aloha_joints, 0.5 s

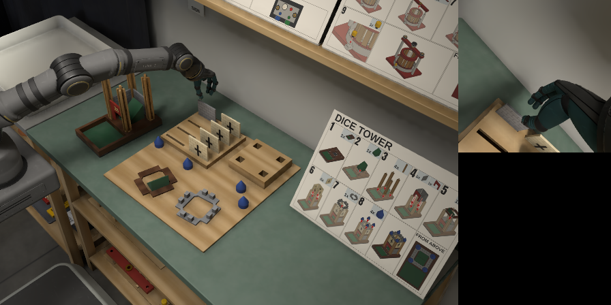R joints 28 62 27 49 -16 37 -15, 689 -138 125, -1 0 -100, 100 4 -1, 23, tips 13 22 104, 20 57 105, 6 58 106. Torso joints 579. Base. Camera -201 -1159 1119, 51 53 -68, 71 -70 0
[0.492, 1.090, 0.473, 0.852, -0.276, 0.653, -0.257, 0.28, 0.013, 0.022, 0.104, 0.020, 0.057, 0.105, 0.006, 0.058, 0.106, 0.579, 0.000, 0.000, 0.000]

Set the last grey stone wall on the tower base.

[0.501, 1.130, 0.487, 0.830, -0.273, 0.639, -0.298, 0.28, 0.013, 0.023, 0.104, 0.019, 0.056, 0.106, 0.006, 0.058, 0.106, 0.579, 0.000, 0.000, 0.000]
